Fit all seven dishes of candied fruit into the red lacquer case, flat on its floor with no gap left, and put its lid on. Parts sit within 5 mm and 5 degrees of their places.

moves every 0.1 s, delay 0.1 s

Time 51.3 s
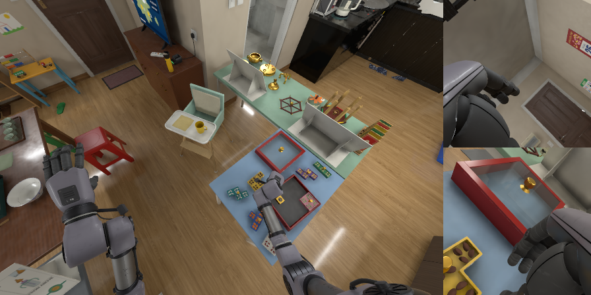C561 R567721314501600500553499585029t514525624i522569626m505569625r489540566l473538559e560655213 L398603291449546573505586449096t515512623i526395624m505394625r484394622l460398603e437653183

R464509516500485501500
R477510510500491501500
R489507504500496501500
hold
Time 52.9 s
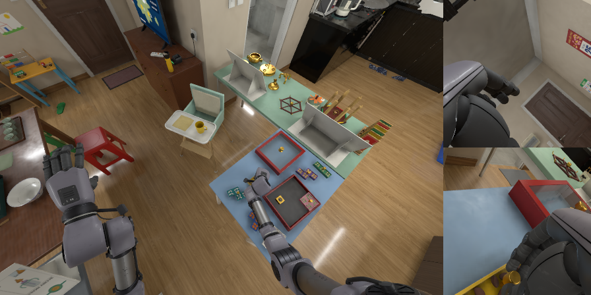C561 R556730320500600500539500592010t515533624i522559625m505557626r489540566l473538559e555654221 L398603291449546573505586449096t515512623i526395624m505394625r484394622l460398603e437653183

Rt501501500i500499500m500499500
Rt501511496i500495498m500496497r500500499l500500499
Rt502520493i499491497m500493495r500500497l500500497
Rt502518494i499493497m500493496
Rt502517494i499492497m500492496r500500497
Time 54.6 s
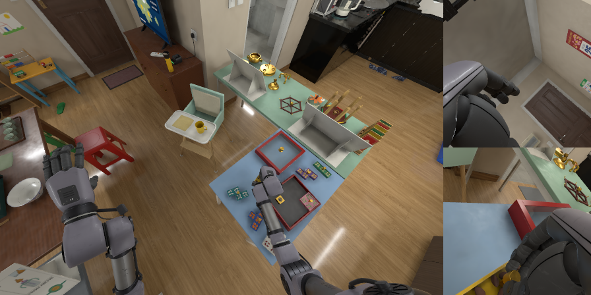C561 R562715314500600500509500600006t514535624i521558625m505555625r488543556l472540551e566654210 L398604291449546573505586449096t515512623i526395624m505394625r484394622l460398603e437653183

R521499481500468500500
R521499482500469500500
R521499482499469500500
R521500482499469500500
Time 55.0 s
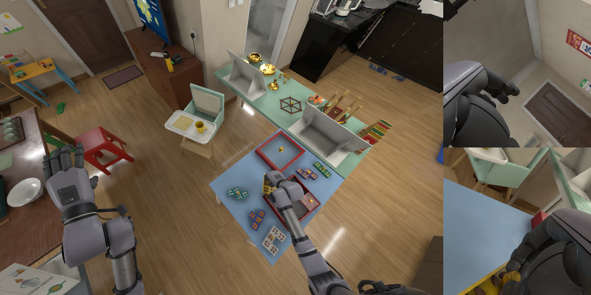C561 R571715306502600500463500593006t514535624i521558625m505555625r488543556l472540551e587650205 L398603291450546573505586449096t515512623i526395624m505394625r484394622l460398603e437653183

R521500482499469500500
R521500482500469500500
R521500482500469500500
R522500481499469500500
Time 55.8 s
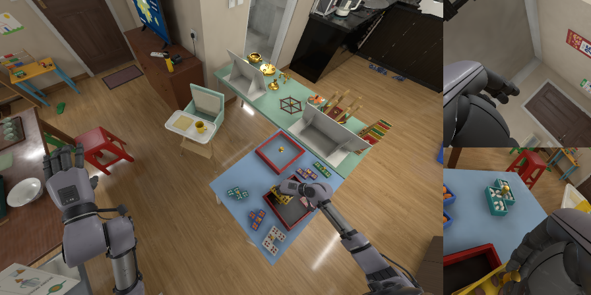C561 R587715290502600502404501527006t514535624i521558625m505555625r488543556l472540551e619632212 L398604291449546573505586449096t515512623i526395624m505394625r484394622l460398603e437653183

R522500482500469499500
R522500482499469500500
R522499482499469500500t504523490
R522499481499469499500
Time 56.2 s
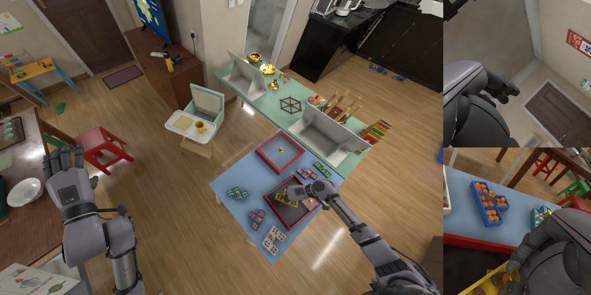C561 R596715282501600504402502482006t514535624i521558625m505555625r488543556l472540551e622629217 L398603291449546573505586449096t515512623i526395624m505394625r484394622l460398603e437653183

R522500481499469499500
R522501481500469499500
R522500482500469499500
R522500481499469499500
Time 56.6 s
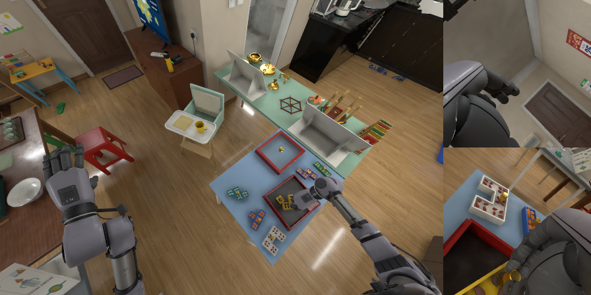C561 R604715274500600505420503440006t515536624i521559625m505555625r488543556l472540551e622629218 L398603291449546573505586449096t515512623i526395624m505394625r484394622l460398603e437653183

R521502482499470499500
R519505483500472499500
R515509486500479499500
R510510491500487499500
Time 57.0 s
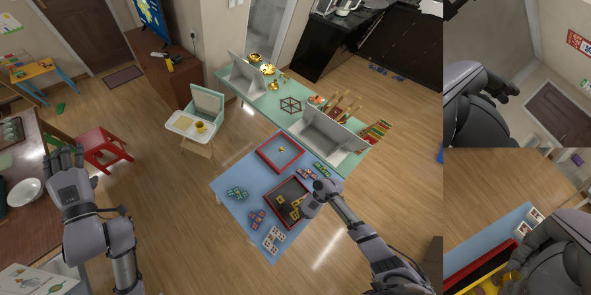C561 R611717267498600505449503414006t515536624i521559625m505555625r488543556l472540551e620632217 L398604291449546573505586449096t515512623i526395624m505394625r484394622l460398603e437653183

R505507496500493499500
hold
hold
hold
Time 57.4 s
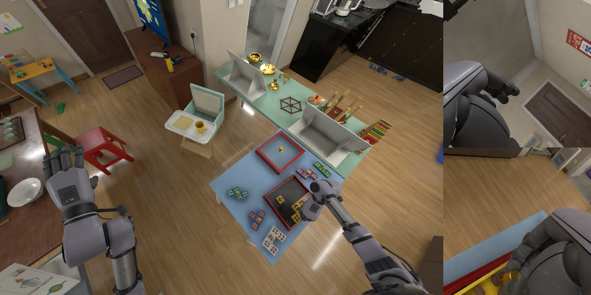C561 R613719266498600505454503411006t515536624i521559625m505555625r488543556l472540551e618633217 L398603291449546573505586449096t515512623i526395624m505394625r484394622l460398603e437653183

R501500500
R501502501498501501500
R501504502497502502500
R500504503497501502500
R500503501
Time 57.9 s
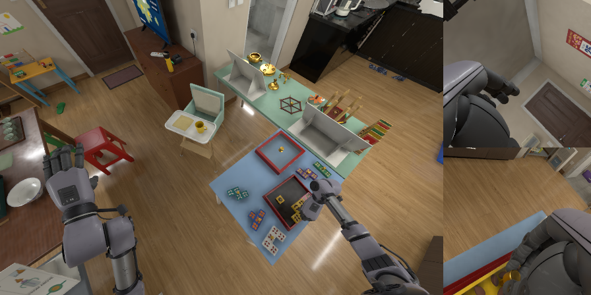C561 R613720266496600502453500412006t515536624i521559625m505555625r488543556l472540551e616635219 L398603291449546573505586449096t515512623i526395624m505394625r484394622l460398603e437653183

R500503500
R500504500
R500505500
R500505500
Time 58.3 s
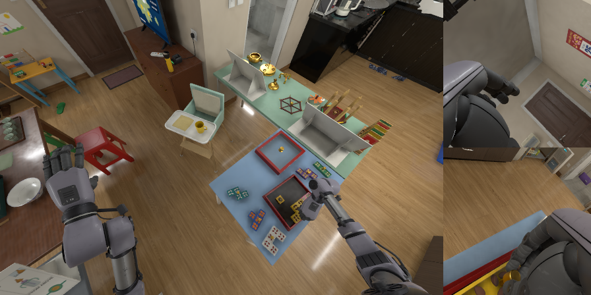C561 R613722266496600501453499412006t515536624i521559625m505555625r488543556l472540551e614636220 L398603291449546573505586449096t515512623i526395624m505394625r484394622l460398603e437653183

R500505500
R501505500t503522491i499487495
R501505500
R502505500
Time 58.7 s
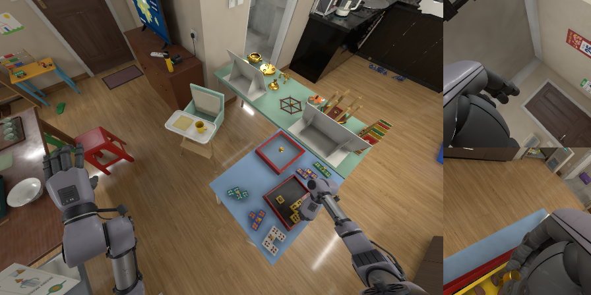C561 R613724266496600501453499412006t515536624i521559625m505555625r488543556l472540551e612638221 L398603291449546573505586449096t515512623i526395624m505394625r484394622l460398603e437653183

R502505500
R502505500
R501505500
R501505500
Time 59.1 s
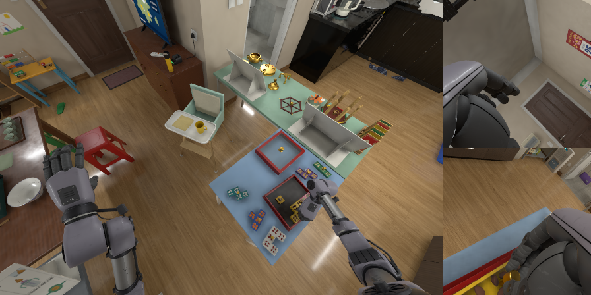C561 R614727266496600501453499412006t515536624i521559625m505555625r488543556l472540551e611639222 L398603291449546573505586449096t515512623i526395624m505394625r484394622l460398603e437653183

R502504500
hold
hold
hold
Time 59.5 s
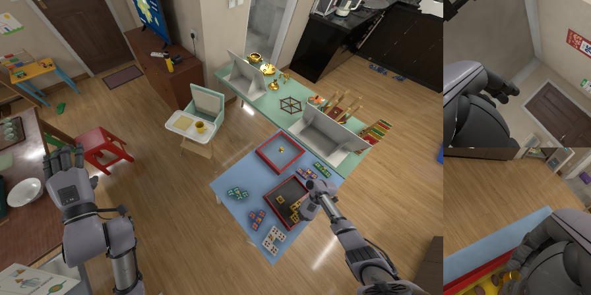C561 R614728266496600501453499412007t515535624i521559625m505555625r488543556l472540551e610639223 L398603291449546573505586449096t515512623i526395624m505394625r484394622l460398603e437653183

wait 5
Rt501512496i499493497m500494497
R501501499t500501500i500499500m500499500
R501500499t500499500i500501500m500501500
R501497500
R501492500t500500499i500501500m500501500
R500485499t500500499i500501500m500501500
R495481496500501500500t500496500i500505500m500504500
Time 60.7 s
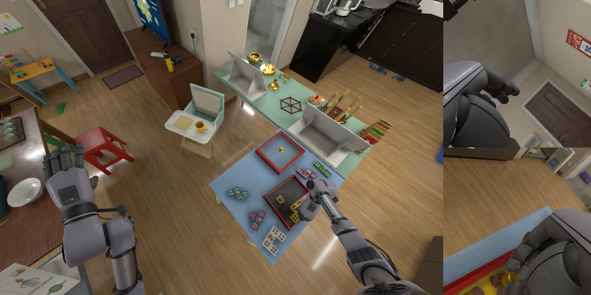C561 R614726266496600501453499412010t515533624i522560625m505558625r488543556l472540551e613637221 L398603291449546573505586449096t515512623i526395624m505394625r484394622l460398603e437653183

R487482492500502500500t500492501i501508500m500510500r500498504l500499504
R474490484500504500500t500492501i501508500m500510500r500497506l501498505
R462497476500506499500i500504500r500497507l501498506
R453500469499507499500m500503500r500499506l500499504
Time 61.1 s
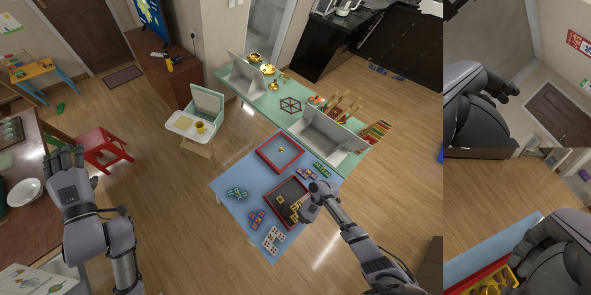C561 R607720262497600501449500414026t515526624i522568625m505567625r489540560l473538555e616635212 L398604291449546573505586449096t515512623i526395624m505394625r484394622l460398603e437653183

R449500467499507500500l500500503
R449501468500507500500m500501500r500501503l500500502
R449501468500507499500
R450503468499507499500
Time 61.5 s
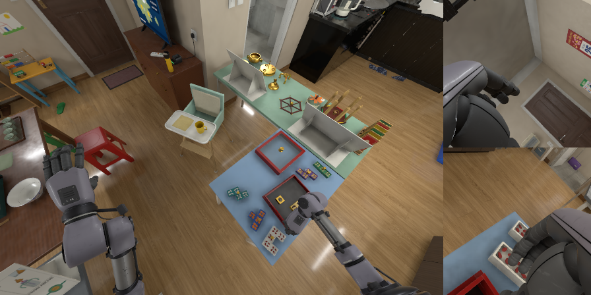C561 R586720248499600501441500419029t514525624i522568625m505569625r489540565l473538559e606639196 L398604291449546573505586449096t515512623i526395624m505394625r484394622l460398603e437653183

R456506472499506499500
R467509479499504500500
R479510487500503500500
R490506494
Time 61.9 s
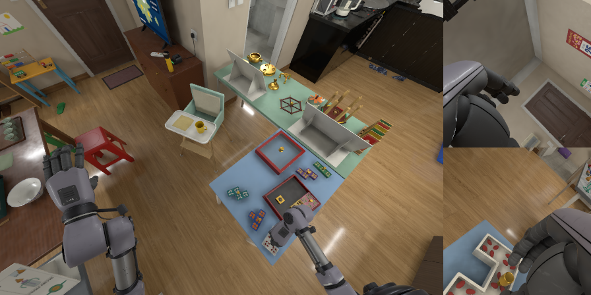C561 R569723237500600500435500424029t514525624i522568625m505569625r489540566l473538559e591643186 L398603291449546573505586449096t515512623i526395624m505394625r484394622l460398603e437653183

hold
hold
hold
R501505502t501502500i500499500m500498500
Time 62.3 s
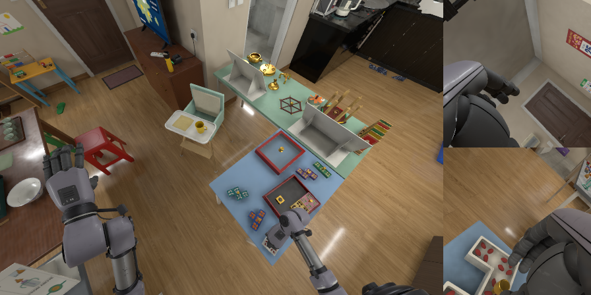C561 R568724236500600500434501425029t514525624i522568625m505569625r489540566l473538559e590644185 L398604291449546573505586449096t515512623i526395624m505394625r484394622l460398603e437653183

R501510503t501505500i500496500m500495500
R501514502m500495500
R500514500499499500500t500504500i500496500m500495500
R500509500t500504500i500496500m500495500
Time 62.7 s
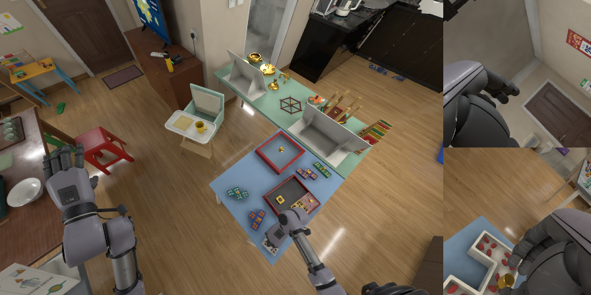C561 R568728237500600500434500425020t515529624i522565625m505564625r489540566l473538559e588645187 L398604291449546573505586449096t515512623i526395624m505394625r484394622l460398603e437653183

R500503501500500500500i500496500m500495500
Rt500504500i500496500m500495500
Rt500504500i500496500m500495500
Rt500504500i500496500m500494500
